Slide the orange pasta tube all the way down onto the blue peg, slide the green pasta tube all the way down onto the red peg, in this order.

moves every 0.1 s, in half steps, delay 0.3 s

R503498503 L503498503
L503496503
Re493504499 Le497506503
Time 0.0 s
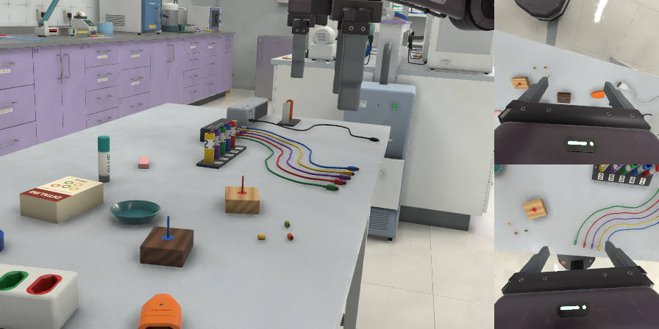C516 R523528506500600500512500599110e610492526 L526524402500600500488500401110e585427367

Re494496500 Le495502506
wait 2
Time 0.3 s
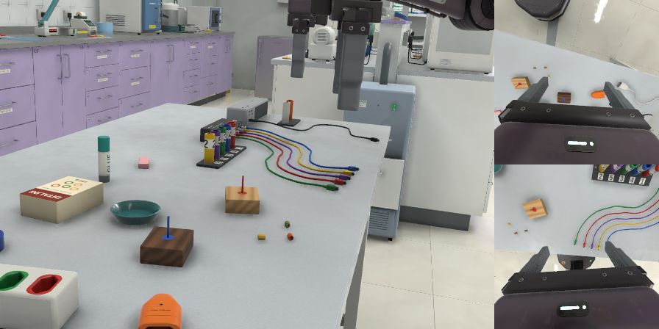C516 R523528506500600500512500599110e610493526 L526524402500600500488500401110e585427367

hold
hold
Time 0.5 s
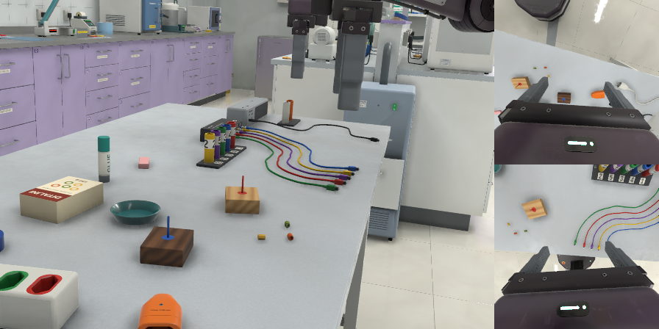C516 R523527506500600501512499599110e610492526 L526524402500600500489500401110e585427367

L503500503500500500460
L500506511503506500460
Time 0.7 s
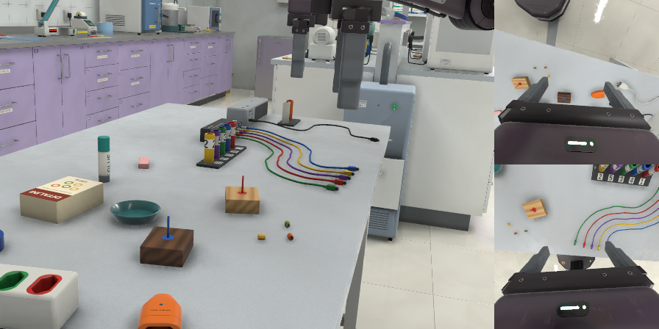C516 R523528506500600500512500599110e610492526 L526524402500600500488500401110e585427367

L498514526507512501460
L493528545513524504460
L488544563520536505460
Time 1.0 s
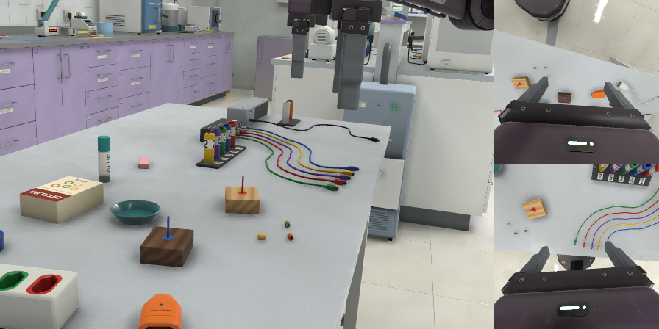C516 R523528506500600500512500599110e610492526 L526524403500600501488501401110e584427367

L484558575526546508460
L483566580529552513462
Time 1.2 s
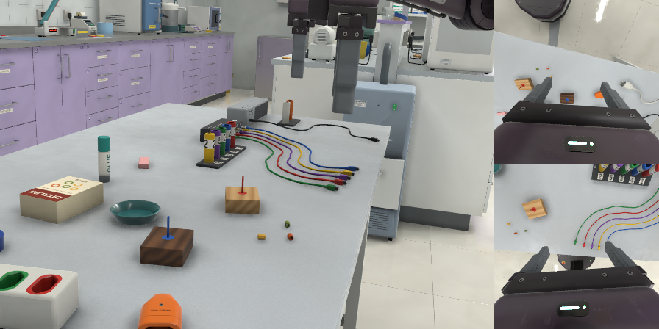C516 R523528506500600500512500599110e610492526 L525527406500600504482504402082e583429368

L484570578532554519500e481538526
L487570573533556523500e482538527
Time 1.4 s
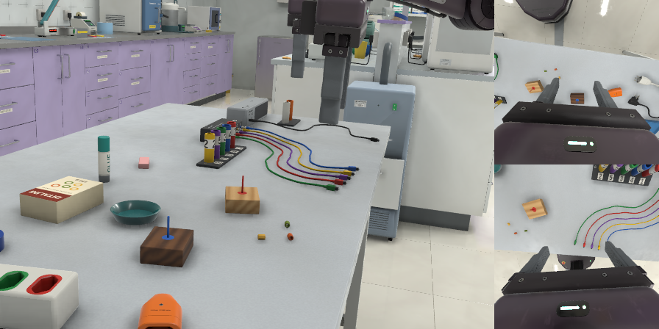C516 R523528506500600500512500599110e610492526 L523533414499599513466512407053e581432371

L491570563533556526500
L493570554533556529500
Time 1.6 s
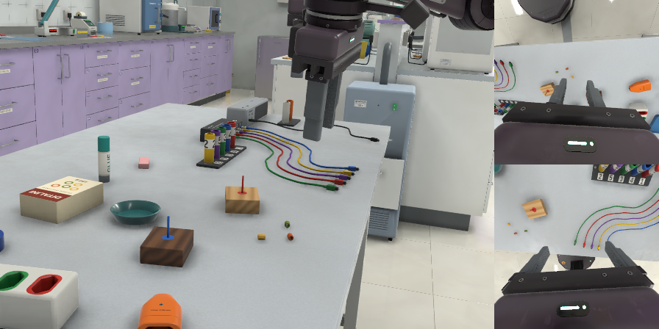C516 R523528506500600500512500599110e610492526 L521540423498597524447520417024e579436374

L496568543534552534500
L497566533531548537500
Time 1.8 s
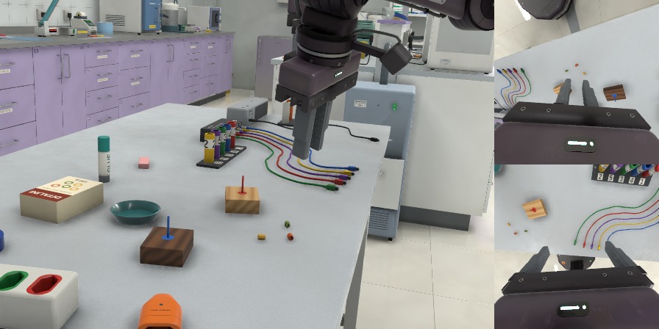C516 R523528506500600500512500599110e610492526 L519549430497593537429524434022e577441377

L501558520525542535500
L502546513524534530500
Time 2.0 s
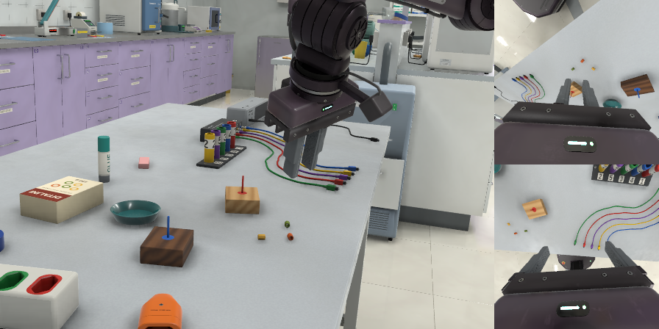C516 R523528506500600500512500599110e610492526 L518557436496587550414522454022e576447380

L502532507518524525500
L503522503510514518500
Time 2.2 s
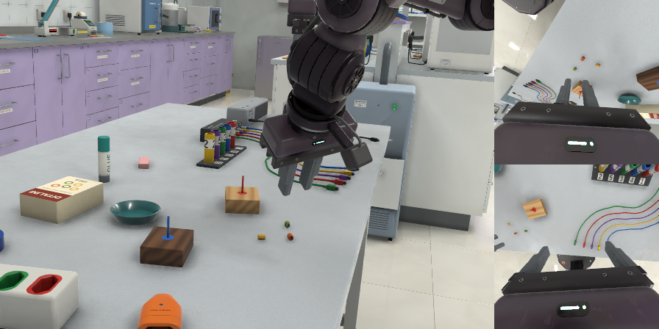C516 R523528506500600500512500599110e610492526 L518564439494580560405514472022e576454383

L503510503506508508500
L504504501503504503500
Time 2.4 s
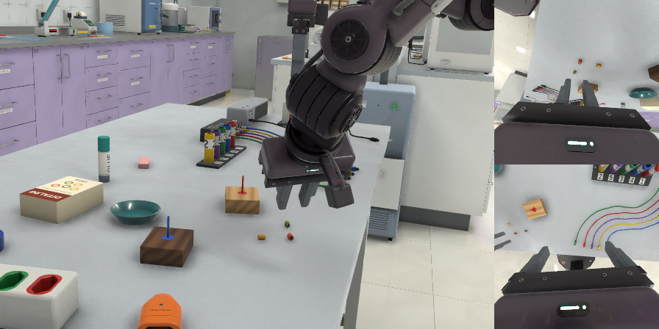C516 R523528506500600500512500599110e610492526 L518569440494574567401506484022e577459386

L501500501500500503500
hold
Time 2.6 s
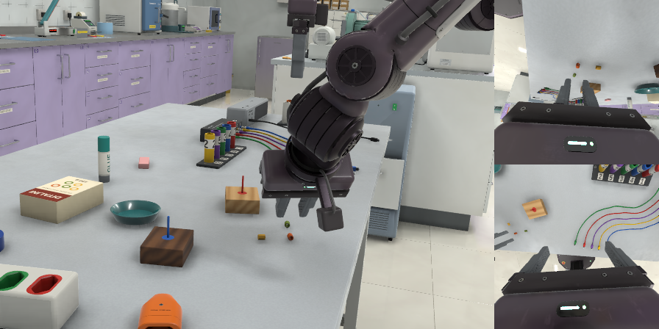C516 R523528506500600500512500599110e610492526 L518571440493571570401501489022e577462388

hold
L504498501500500500500
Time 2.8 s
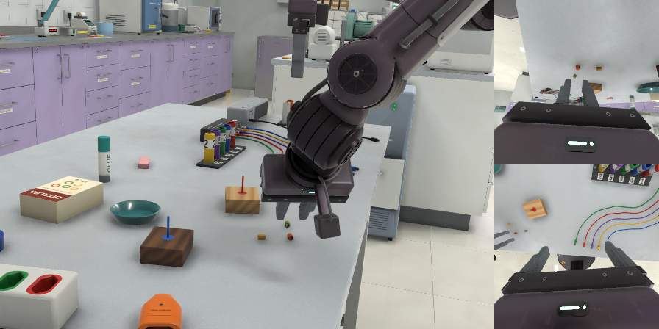C516 R523528506500600500512500599110e610492526 L518572440494571570400500490022e578462388

hold
L504500501
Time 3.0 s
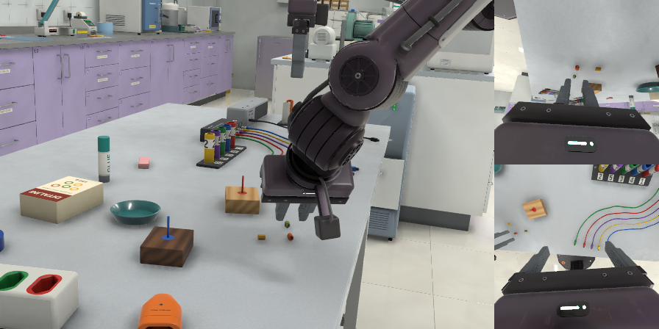C516 R523528506500600500512500599110e610492526 L518572440493571570400500490022e578462388

L503506503
L503514503
L504522501
L503522500
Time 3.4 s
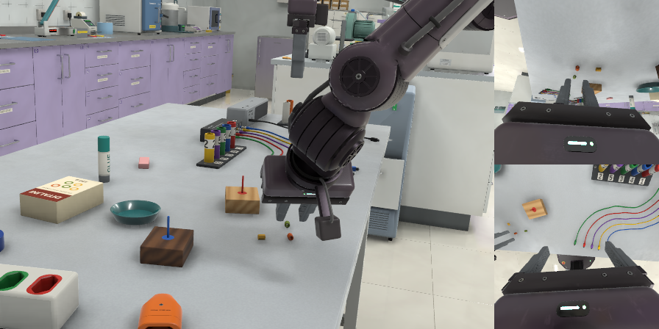C516 R523528506500600500512500599110e610492526 L518572440493571570401500490022e578463388

L503518503
L503512503
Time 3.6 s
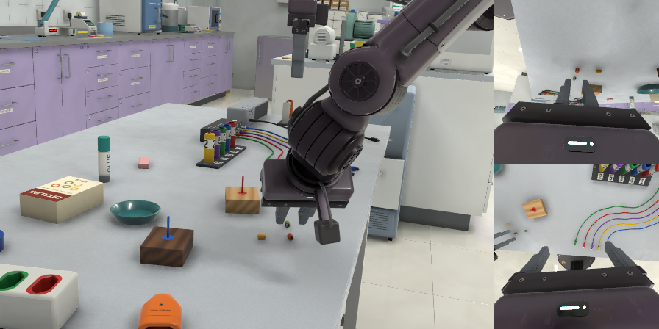C516 R523528506500600500512500599110e610492526 L518574440493571570400500490022e578465390

L504506501
hold
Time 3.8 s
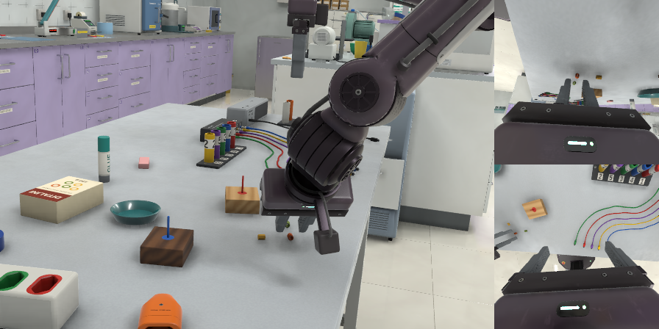C516 R523528506500600500512500599110e610492526 L518577440493571570400500490022e578467393

L501498501
L501498501500500500485
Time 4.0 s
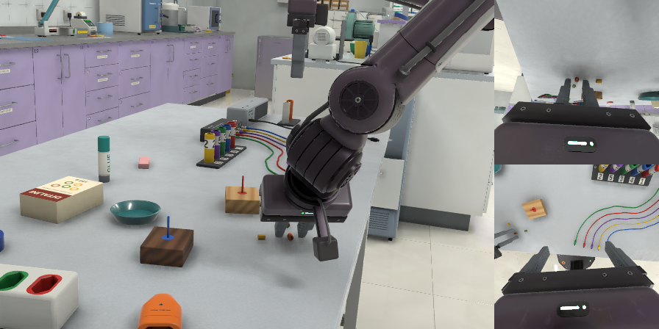C516 R523528506500600500512500599110e610492526 L518579440493571570400500490022e578468394

hold
hold
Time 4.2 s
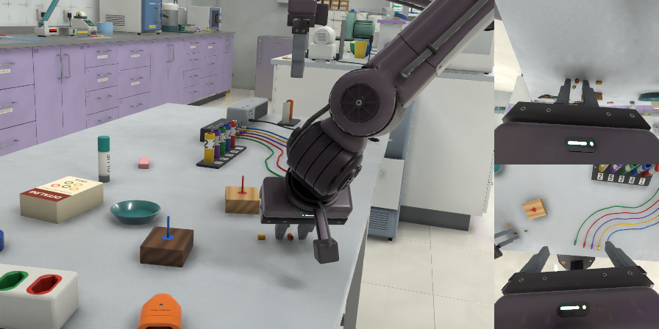C516 R523528506500600500512500599110e610492526 L518579440493571570400500490022e578469394

hold
hold
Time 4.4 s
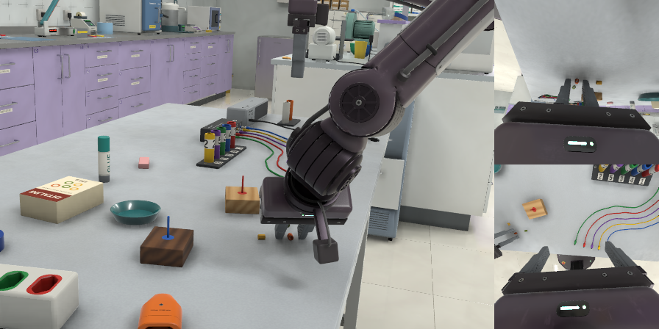C516 R523528506500600500512500599110e610492526 L518579440493571571400500490022e578469394

hold
hold
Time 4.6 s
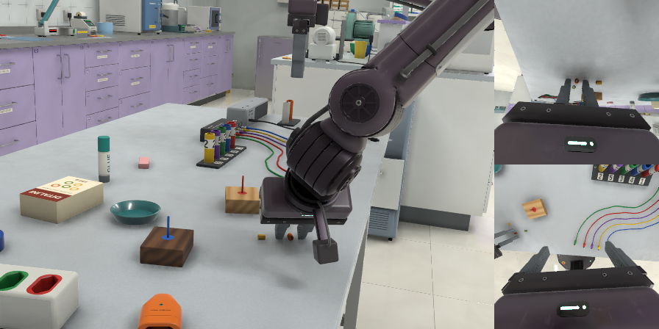C516 R523528506500600500512500599110e610492526 L518579440493571570400500490008e578469394

L503498503500500500497
L503498503500500500506
hold
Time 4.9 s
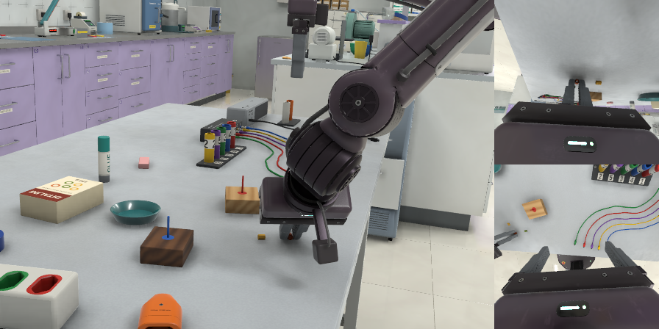C516 R523528506500600500512500599110e610492526 L518579440493571570400500490007e578469394

hold
hold
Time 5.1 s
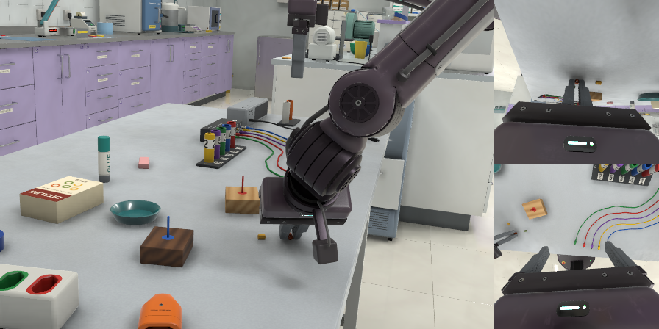C516 R523528506500600500512500599110e610492526 L518579440493571571400500490007e578469394

hold
hold
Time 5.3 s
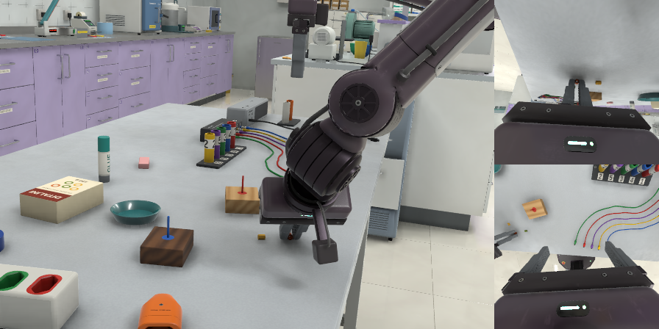C516 R523528506500600500512500599110e610492526 L518579440493571571400500490007e578469394

hold
L503486503
L501472501499500501500
L493450496496502507500
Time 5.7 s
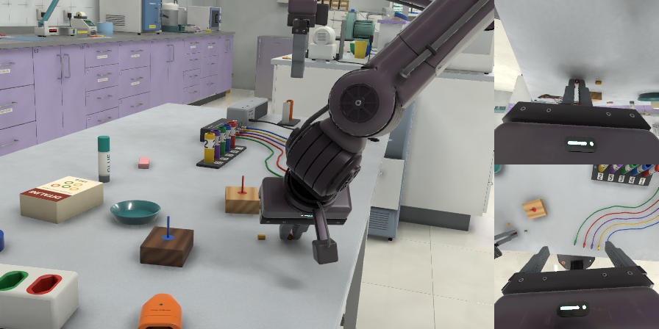C516 R523528506500600500512500599110e610492526 L518579440493571571400500490007e578469394

L484434493493508516500
L471430487484518534500e488432464
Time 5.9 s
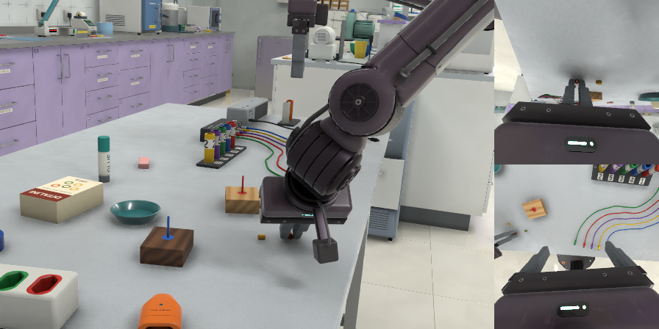C516 R523528506500600500512500599110e610492526 L518577440493571570401500490007e578466391

L461438483476526552500e489432471
L456452480469530559500e495450479
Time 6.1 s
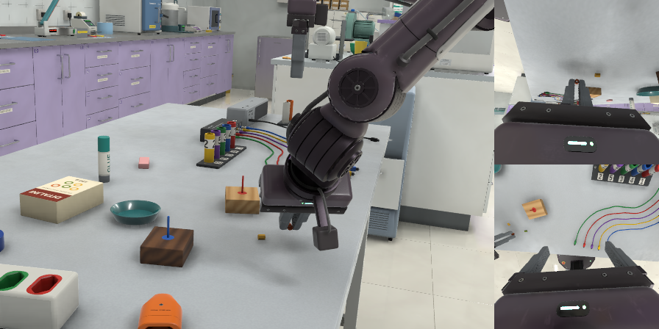C516 R523528506500600500512500599110e610492526 L516571439491572569400496491007e577460386

L454466482462534561500e498466487
L453476480455536559500e496480496
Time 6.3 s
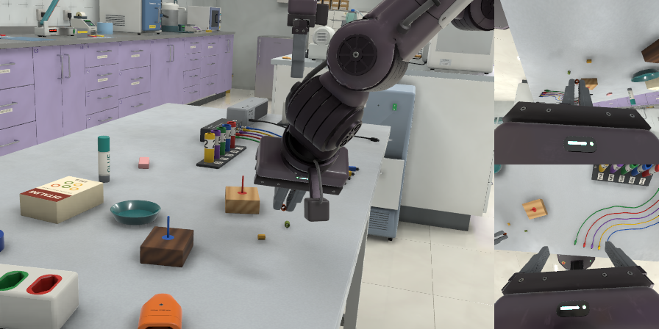C516 R523528506500600500512500599110e610492526 L512564437485575565402480500007e576451382

L454482479452536557500e497486500
L454486479451536552500e493494507
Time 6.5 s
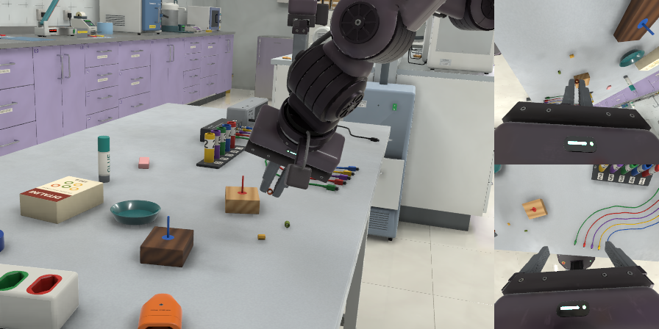C516 R523528506500600500512500599110e610492526 L507559435474578557410459516007e576447380

L454490479446536548500e490502513
L453494480442536544500e491512519
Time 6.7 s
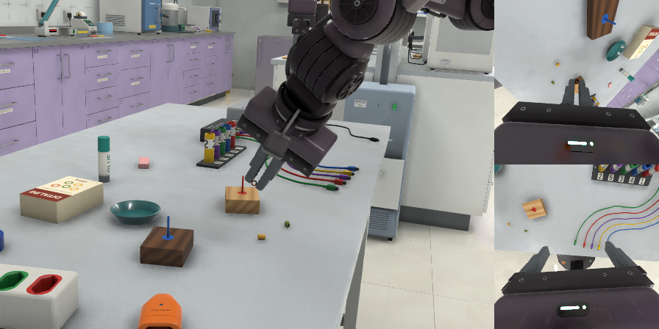C516 R523528506500600500512500599110e610492526 L501557433464580548425445537007e576445379

L453496480439536541500e487514526
L456500480436536536500e483516533
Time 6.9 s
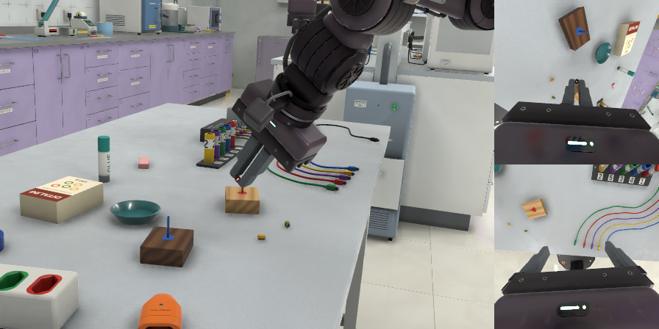C516 R523528506500600500512500599110e610492526 L496556430454581538443441557007e575445380

L458504480437532532500e479518540
L461504480444528524500e481522540
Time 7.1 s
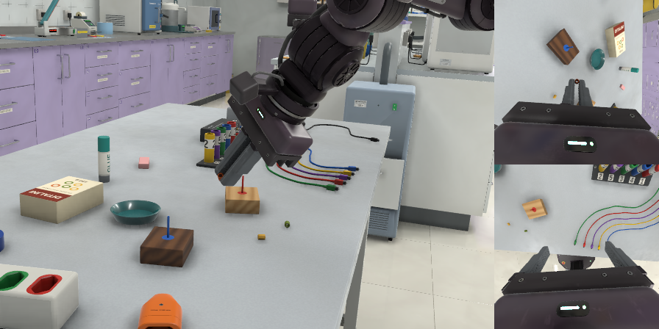C516 R523528506500600500512500599110e610492526 L490556427446580526462449577007e574446382

L466504484451522517500e487522540
L476510488464516512500e490526537
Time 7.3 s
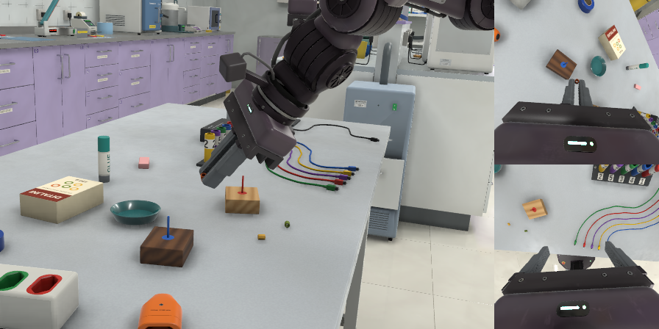C516 R523528506500600500512500599110e610493526 L485556425438577515479466591007e572448386

L484514493475510509500e495528531
L493512496487506505500e499524521
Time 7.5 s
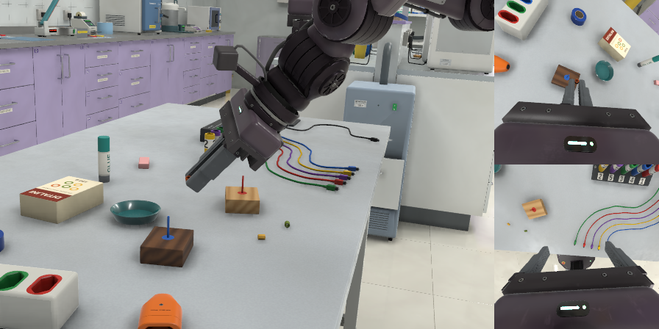C516 R523528506500600500512500599110e610492526 L481557423433574506491484598007e571450390

L500510500496502502500
L503506500
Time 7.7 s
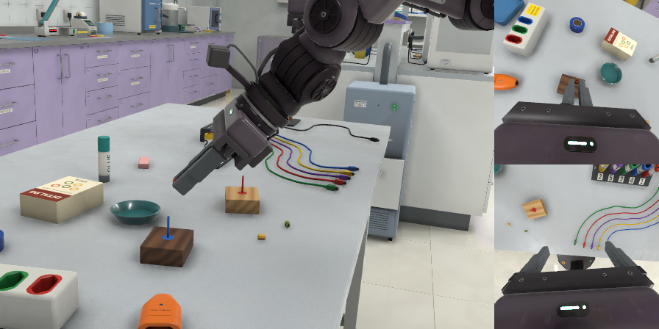C516 R523528506500600500512500599110e610493526 L478559421430572500496496600007e570453392

L504504501
hold
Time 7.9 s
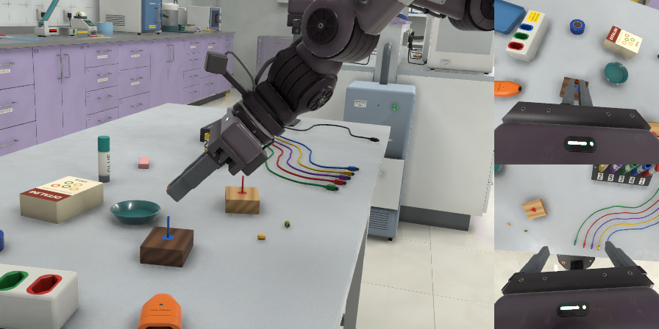C516 R523528506500600500512500599110e610492526 L477560421429571499498500600007e570454393

L503500503
hold
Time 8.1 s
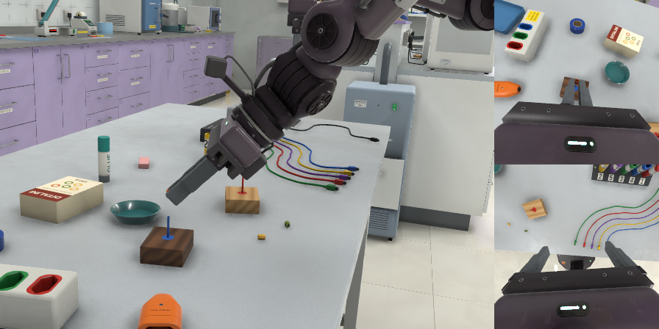C516 R523528506500600500512500599110e610492526 L477561421429571498498500600007e570455394

hold
hold
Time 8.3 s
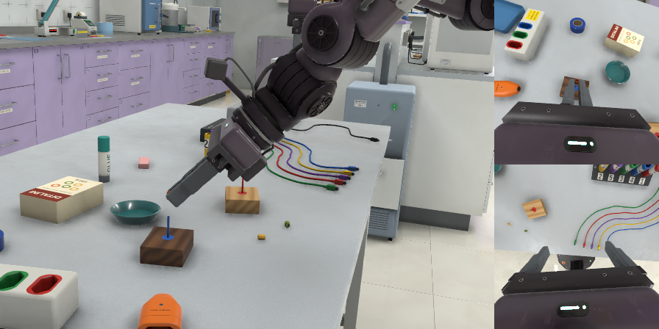C516 R523528506500600500512500599110e610492526 L477561421429571499498500600007e570455394

hold
L503498500
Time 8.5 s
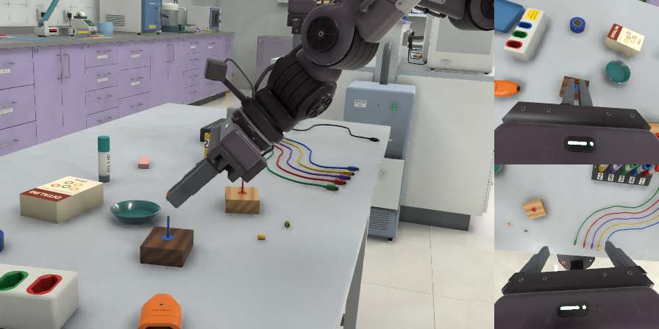C516 R523528506500600500512500599110e610492526 L477562421429571499498500600007e570455394

hold
hold
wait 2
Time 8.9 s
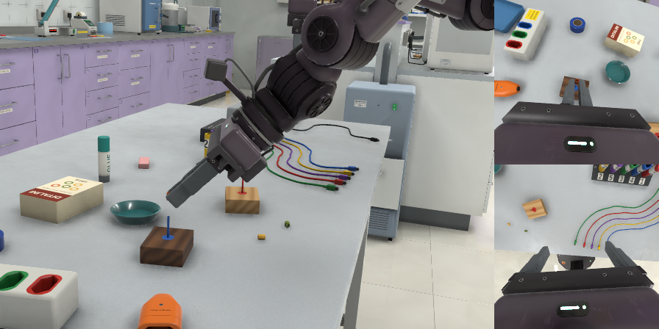C516 R523528506500600500512500599110e610492526 L477562421429571498498500600007e570455394

hold
L504494504
L507494504
hold
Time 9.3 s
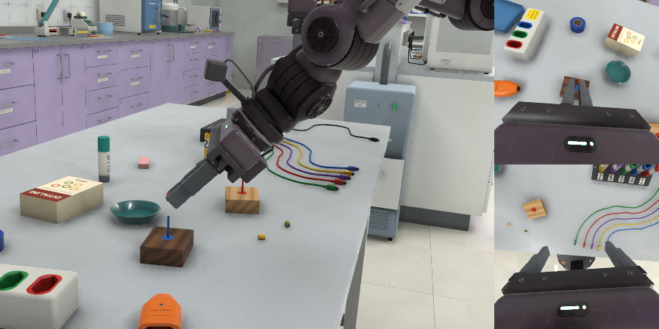C516 R523528506500600500512500599110e610492526 L477562421429571499498500600007e570455394

hold
L500506500
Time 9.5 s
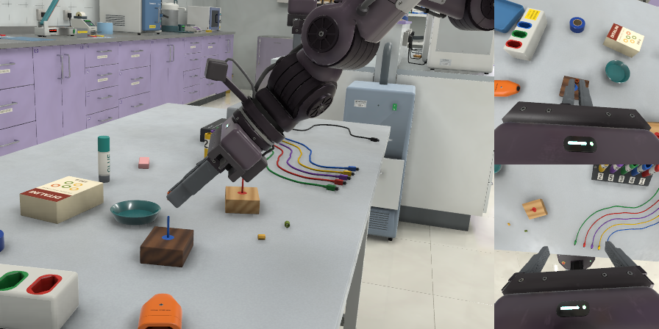C516 R523528506500600500512500599110e610492526 L478561421429571499498500600007e570455394

L500516500
L501520501
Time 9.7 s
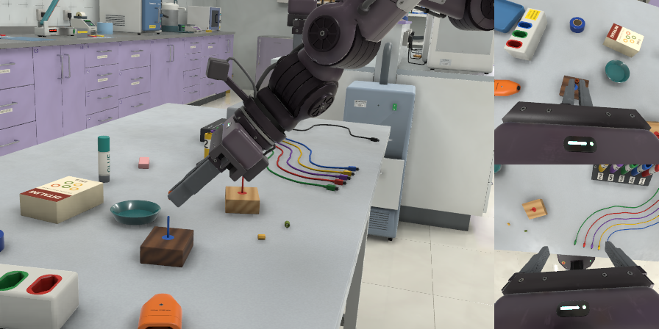C516 R523528506500600500512500599110e610492526 L478561421429571499498500600007e570455394

L504518501
L504510501
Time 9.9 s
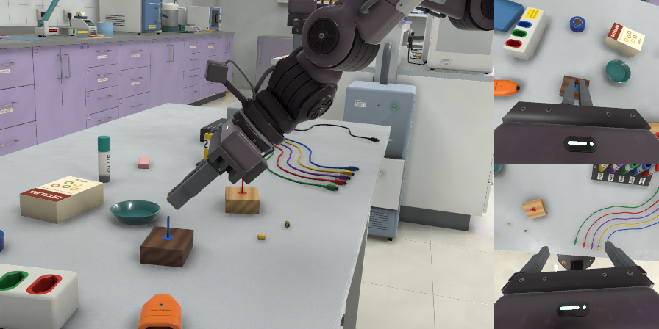C516 R523528506500600500512500599110e610492526 L477563421429571499498500600007e571456395

L504508501
L503506500
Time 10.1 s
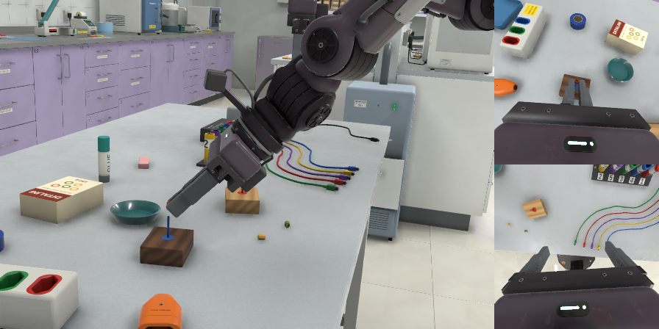C516 R523528506500600500512500599110e610492526 L477566421429571498498500600007e571458397

L501506501
L503518500
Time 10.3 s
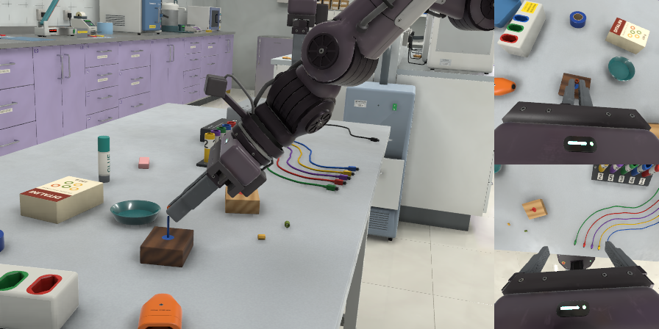C516 R523528506500600500512500599110e610492526 L477567421429571499498500600007e571459397

L504528501
L506530500
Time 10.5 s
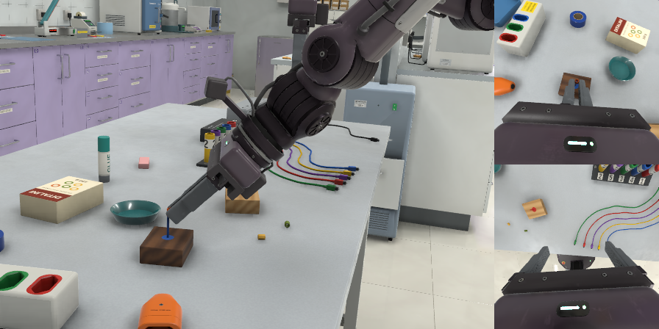C516 R523528506500600500512500599110e610492526 L477567421429570499498500600007e571460398

L503520500500500497514
L503508500
